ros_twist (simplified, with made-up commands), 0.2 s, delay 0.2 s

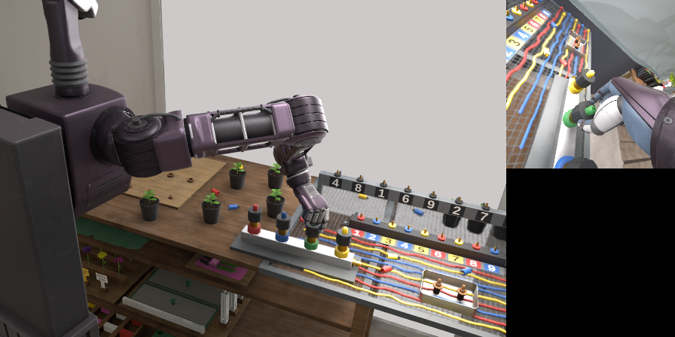R 455 -363 113, 0 0 -100, -24 -97 -1, 19, tips 13 18 104, 12 61 105, 6 38 53, -9 36 47, -18 35 43. Base. Camera -483 -734 773, 77 46 -45, 53 -84 5

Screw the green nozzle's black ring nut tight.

twist: {linear: {x: -0.002, y: -0.001, z: 0.000}, angular: {x: 0.00, y: 0.00, z: 0.00}}
gripper: {position: 0.004}
thumb: {thumb_x: 0.000, thumb_y: -0.008, thumb_z: 0.002}
index: {index_x: -0.004, index_y: 0.007, index_z: 0.003}
middle: {middle_x: 0.000, middle_y: 0.000, middle_z: 0.000}
ring: {ring_x: 0.000, ring_y: 0.000, ring_z: 0.000}
little: {little_x: 0.000, little_y: 0.000, little_z: 0.000}
cmd_vel: {linear: {x: 0.000, y: 0.000}, angular: {z: 0.00}}
